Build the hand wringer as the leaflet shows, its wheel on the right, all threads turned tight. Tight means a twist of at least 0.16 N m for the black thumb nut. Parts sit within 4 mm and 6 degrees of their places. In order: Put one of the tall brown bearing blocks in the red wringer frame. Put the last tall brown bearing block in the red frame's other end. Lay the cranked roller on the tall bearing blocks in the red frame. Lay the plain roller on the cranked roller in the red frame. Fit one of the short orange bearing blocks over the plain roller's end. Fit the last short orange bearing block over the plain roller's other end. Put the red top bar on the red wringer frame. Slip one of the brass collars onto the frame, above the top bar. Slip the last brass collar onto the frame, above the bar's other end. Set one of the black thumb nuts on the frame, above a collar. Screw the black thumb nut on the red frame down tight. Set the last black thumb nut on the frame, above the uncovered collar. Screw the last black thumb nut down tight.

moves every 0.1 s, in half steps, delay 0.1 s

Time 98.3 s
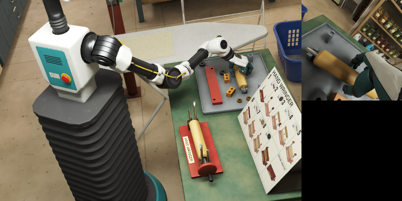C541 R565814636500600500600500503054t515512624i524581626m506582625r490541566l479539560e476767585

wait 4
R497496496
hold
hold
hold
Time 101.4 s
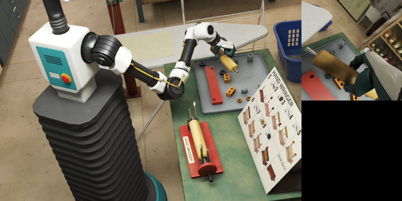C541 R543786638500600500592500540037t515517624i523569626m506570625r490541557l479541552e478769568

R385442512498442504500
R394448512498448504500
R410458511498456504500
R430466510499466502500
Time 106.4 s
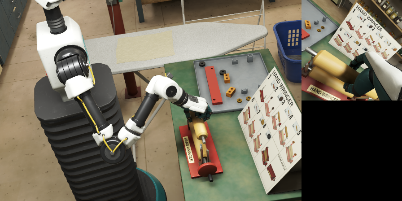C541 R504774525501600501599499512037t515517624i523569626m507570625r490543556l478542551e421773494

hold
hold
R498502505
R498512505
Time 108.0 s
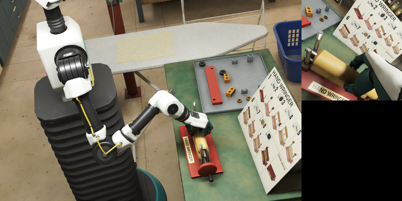C541 R504795525501600500599499512037t515518624i523569626m506570625r490543556l478542551e410781502

hold
Rt502522495i499488497m500491497
Rt501508499i500496499m500497499
Rt500499500i500501500m500501500
Rt500497500i500503500m500503500
Rt500495500i499505500m500505500
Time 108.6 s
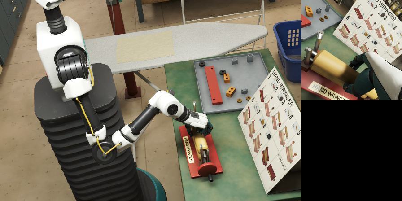C541 R504795525501600500599499512041t515515624i524571626m506572625r490543556l478542551e410781502

Rt500487500i500518500m500516500r500499502l501498502
Rt500491500i500515500m500514500r500498506l500499503
Rt500495500i500509499m500509500r500499504l501498505
Rt500501500i500501499r500499503l500499503
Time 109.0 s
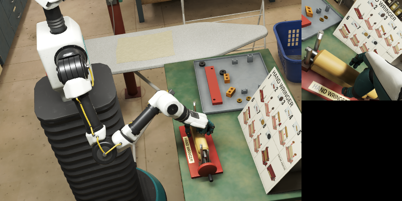C541 R504795525501600500599499512066t515506624i523587626m506586625r490541561l478540554e410781502

Rr500500502
R499494503l500500502
R499478503r500500502
R501458502500498500500r500500502
R508434498502494499500r500500502l501500502
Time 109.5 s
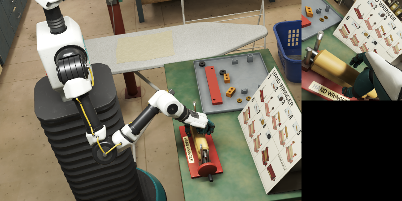C541 R504793525501600500599499512064t515507624i523586625m506586625r490541563l478540557e411780500

R518424492504488500500r500500502
R536432483509478500500
R553452476514470502500r500499501
R565470468517462503500
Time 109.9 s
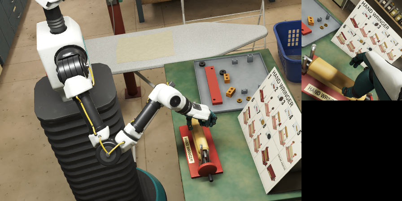C541 R509780522501600504597499522064t515507624i523586625m506586625r490541565l479540559e420767485

R570482466520460504500
R567492469519462502500
R559498475517466503500
R546500481512472503500
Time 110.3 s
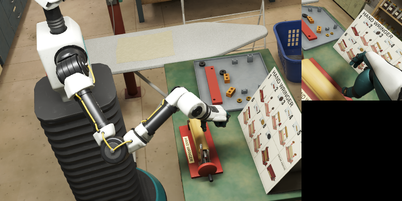C541 R522778516495599516588497547064t515507624i523586625m506586625r490540566l479540559e431758483

R533500485508478503500
R518498492
hold
hold
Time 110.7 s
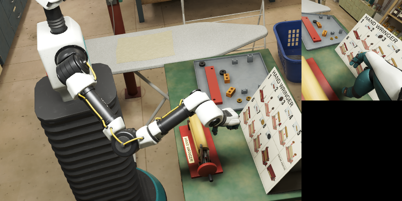C541 R528778513491598520582496557064t515507624i523586625m506586625r490540566l479540559e438757487

hold
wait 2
R498498501
hold
hold
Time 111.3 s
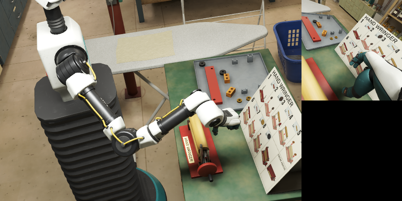C541 R528778513491598520582496557064t515507624i523586625m506586625r490540566l479540559e437757487

R496496502
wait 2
B500500502
B501499510
B502498523
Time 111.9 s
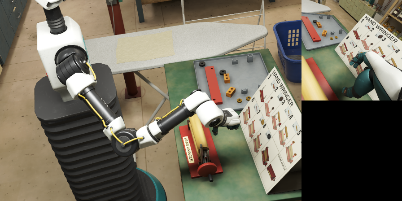C541 R528778515491598520581496558064t515507624i523586625m506586625r490540566l479540559e438757487

B504498536
B505498547
B506497558
B507496566
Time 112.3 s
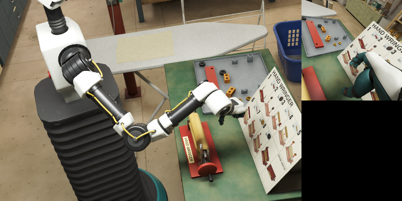C541 R538778534488598518573496568064t515507624i523586625m506586625r490540566l479540559e452757495

B508495572
B508495576
B508496579
B508496580
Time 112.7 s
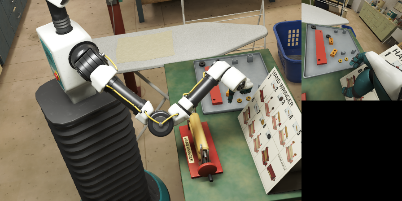C541 R548778569484598515556496582064t515507624i523586625m506586625r490540566l479540559e473757512

B508496578
B508496575
B507496569
B506496562
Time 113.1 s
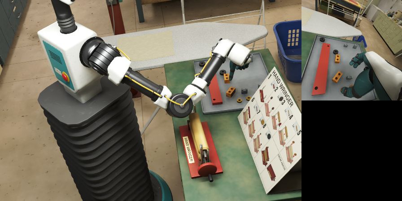C541 R550778605482598511537496593064t515507624i523586625m506586625r490540566l479540559e489757533

B505497553
B504497541
B503498530
B502499517
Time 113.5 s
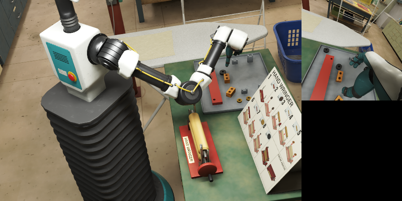C541 R548778626480598509525496597064t515507624i523586625m506586625r490540566l479540559e496757547

hold
hold
hold
hold
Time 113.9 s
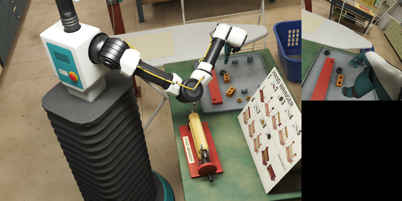C541 R547778628480598509524496597064t515507624i523586625m506586625r490540566l479540559e497757548

hold
hold
R501514502501494502500
R505532504503490505500
R512556508506484508500
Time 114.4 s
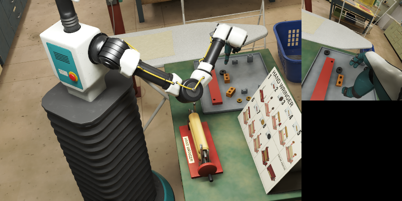C541 R548780627479597509522496597064t515507624i523586625m506586625r490540566l479540559e496757550

R516570511506482508500
R516582517508482509500
R513586520507486506500
R505580518505490504500
